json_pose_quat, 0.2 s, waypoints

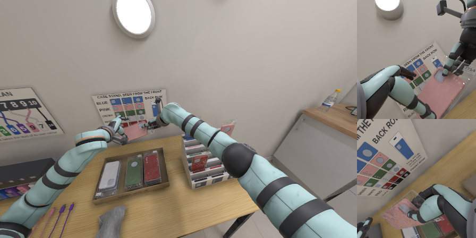R 563 232 293, -14 93 -33, 62 -18 -77, 6, tips 12 27 105, 19 46 105, 6 47 105. L 518 306 315, 57 -8 -81, -80 -26 -54, 81, tips 12 11 103, 18 -89 104, 3 -89 105. Base. Head 6 32. Camera 109 12 674, 82 9 -57, 11 -99 0
{"right": {"position": [0.563, 0.232, 0.293], "rotation": [0.562, -0.756, -0.305, -0.137], "gripper": 0.006, "thumb": [0.012, 0.027, 0.105], "index": [0.019, 0.046, 0.105], "middle": [0.006, 0.047, 0.105]}, "left": {"position": [0.518, 0.306, 0.315], "rotation": [0.153, -0.748, 0.590, -0.263], "gripper": 0.081, "thumb": [0.012, 0.011, 0.103], "index": [0.018, -0.089, 0.104], "middle": [0.003, -0.089, 0.105]}, "base": [0.000, 0.000, 0.000], "head": [0.106, 0.557]}

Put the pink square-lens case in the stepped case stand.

{"right": {"position": [0.563, 0.215, 0.300], "rotation": [0.524, -0.762, -0.357, -0.130], "gripper": 0.000, "thumb": [0.014, 0.041, 0.101], "index": [0.018, 0.039, 0.103], "middle": [0.005, 0.041, 0.102]}, "left": {"position": [0.497, 0.307, 0.341], "rotation": [0.152, -0.739, 0.604, -0.257], "thumb": [0.013, 0.010, 0.103], "middle": [0.003, -0.089, 0.106]}, "head": [0.106, 0.559]}
